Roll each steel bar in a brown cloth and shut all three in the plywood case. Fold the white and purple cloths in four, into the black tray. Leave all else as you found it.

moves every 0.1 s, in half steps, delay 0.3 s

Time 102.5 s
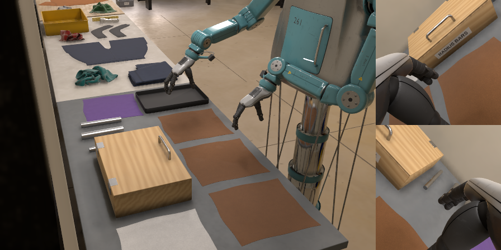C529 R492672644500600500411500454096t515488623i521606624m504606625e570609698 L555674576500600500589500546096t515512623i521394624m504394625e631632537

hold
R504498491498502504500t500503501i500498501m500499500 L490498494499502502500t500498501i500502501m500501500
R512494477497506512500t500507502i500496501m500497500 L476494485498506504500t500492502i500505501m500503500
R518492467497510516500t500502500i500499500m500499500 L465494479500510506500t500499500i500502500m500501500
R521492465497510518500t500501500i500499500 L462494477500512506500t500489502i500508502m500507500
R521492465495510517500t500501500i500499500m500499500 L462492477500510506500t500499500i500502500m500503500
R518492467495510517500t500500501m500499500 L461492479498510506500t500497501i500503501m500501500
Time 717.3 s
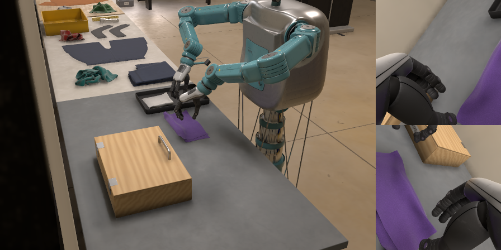C529 R491692674498600501444500417041t515519624i521575626m504575626e501623765 L499691619496600500600504497035t515478624i521428626m504428626e570618565

R488506512511468494500t500497500i500503500m500502500
R486504512511468494500
R488506512512468496500t500497500i500502500m500502500
R489508511513468499500i500502500
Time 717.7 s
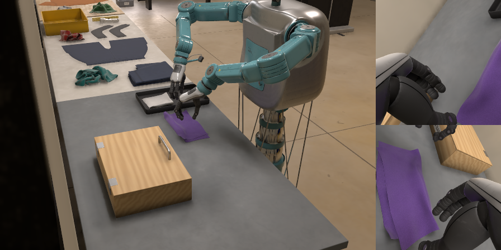C529 R489693677502600508463508408046t515517624i521577626m504578626e500619764 L499691619496600500600504497035t515478624i521428626m504428626e570618565

R489512511513468499500i500502500m500502500
R489514511513468499500t501498500i500502500m500502500
R488518512514468502500i500502500m500502500
R486520512514468502500t500498500i500502500m500502500
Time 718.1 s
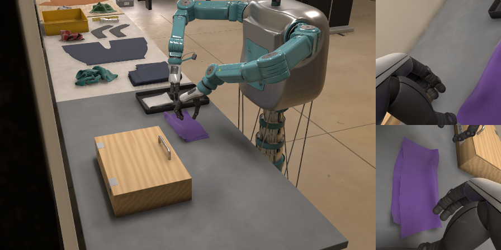C529 R486694680501598519488519402052t515513624i521580626m504580626e499616760 L499691619496600500600504497035t515478624i521428626m504428626e570618565

R487520510514470502500t500498500i500502500m500502500
R487522510513470501500t500498500i500502500m500502500
R487522510513468501500t500498500e494506467
R487522510513470501500
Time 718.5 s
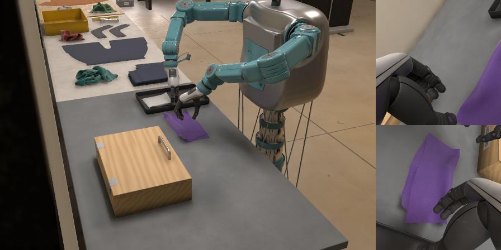C529 R483697682496596527508527404055t515512624i521582626m504582626e498617756 L499691619496600500600504497035t515478624i521428626m504428626e570618565

R491514507508482501500
hold
hold
R500500500500500500500
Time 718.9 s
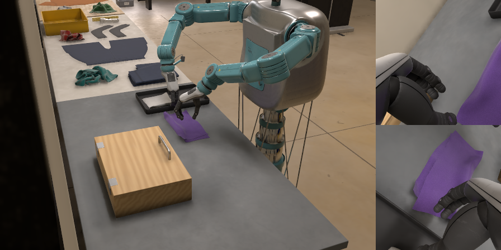C529 R480702685488593534529536411059t515510624i521584626m504584626e497619750 L499691619496600500600504497035t515478624i521428626m504428626e570618565

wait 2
R510508506504500502500
R521516513507500503500
R522518514507500503500
R519516512507500503500
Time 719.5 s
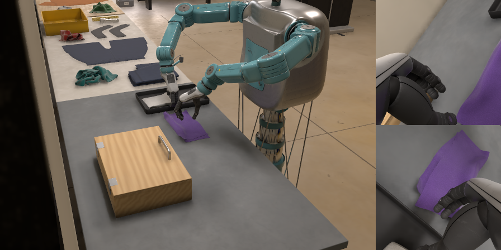C529 R480703685487593535532537413059t515510624i521584626m504584626e497619750 L499691619496600500600504497035t515478624i521428626m504428626e570618565

R513516510508500501500
R508516506506500500500
R505516504504500502500
R503514503
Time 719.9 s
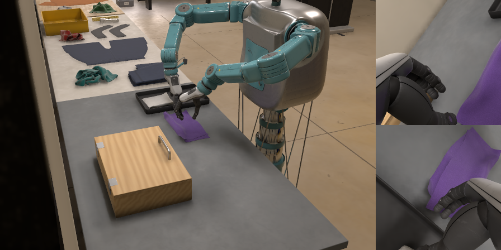C529 R484706688485590540531543415059t515510624i521584626m504584626e497620749 L499691619496600500600504497035t515478624i521428626m504428626e570618565

R502512501
R500510500
R500508500
hold
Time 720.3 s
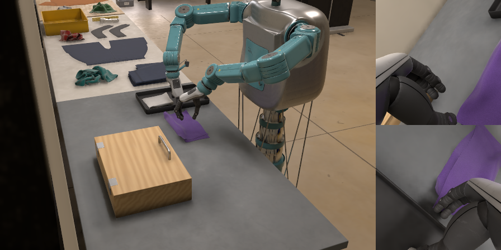C529 R485710689484589543530545416059t515510624i521584626m504584626e497621749 L499691619496600500600504497035t515478624i521428626m504428626e570618565

R500502500
hold
R503500499
R506500500
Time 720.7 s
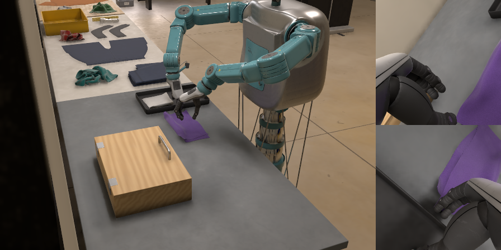C529 R485711689484589542530545416059t515510624i521584626m504584626e497622748 L499691619496600500600504497035t515478624i521428626m504428626e570618565

R509500499
R513500499i500501500
R516500498
R514500497
R512502496
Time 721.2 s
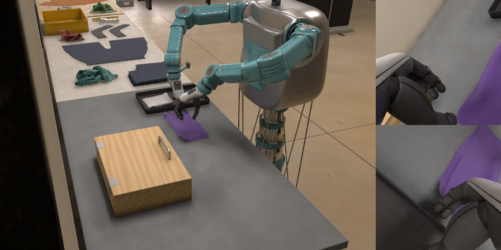C529 R487711689484589542530545416059t515510624i521584626m504584626e497622749 L499691619496600500600504497035t515478624i521428626m504428626e570618565

R512502496
R512500496
R510500496
R509500495
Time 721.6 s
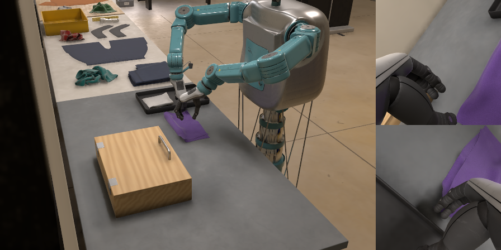C529 R490711688484589542530545416060t515510624i521584625m504584626e497622749 L499691619496600500600504497035t515478624i521428626m504428626e570618565

R510502496
R510502496e498492490
R509500495e498494490
R506500496 Le497494501
